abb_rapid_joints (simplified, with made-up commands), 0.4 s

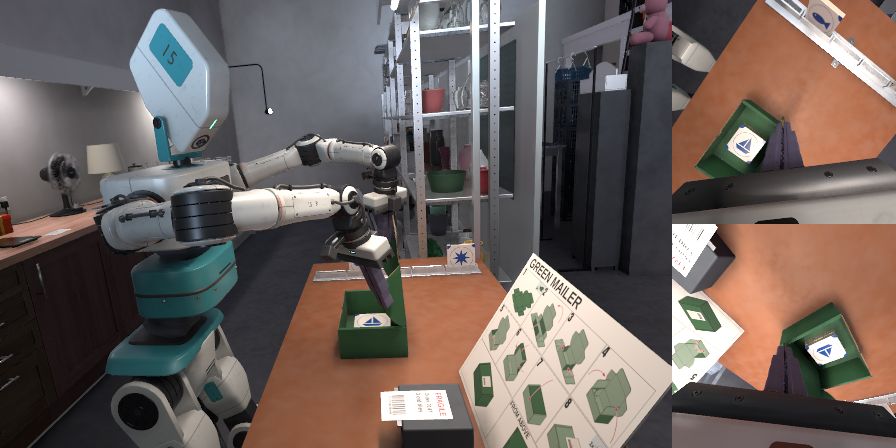R joints 102 40 -104 101 90 -61 15, 539 -119 161, 29 25 -92, -72 70 -4, 2. L joints 108 21 -109 69 107 -92 0, 544 169 194, -7 13 -99, 70 72 4, 2. Torso joints 365. Base. Camera 550 -1011 552, -11 97 -23, 99 10 -8
T_ROB_R: MoveAbsJ [102.3,40.3,-104.1,101.0,90.1,-61.2,15.2], v10, fine, tool0;
T_ROB_R: g_MoveTo 2.3;
T_ROB_L: MoveAbsJ [107.5,20.7,-109.1,68.9,107.5,-92.3,0.4], v10, fine, tool0;
T_ROB_L: g_MoveTo 2.1;
Set_torso [364.8];
Set_base [0.0,0.0,0.0];

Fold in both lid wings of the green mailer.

T_ROB_R: MoveAbsJ [103.9,36.2,-105.5,105.5,82.2,-64.1,43.9], v50, fine, tool0;
T_ROB_R: g_MoveTo 0.0;
T_ROB_L: MoveAbsJ [108.1,20.5,-110.1,68.9,111.3,-91.3,18.6], v40, fine, tool0;
T_ROB_L: g_MoveTo 1.4;
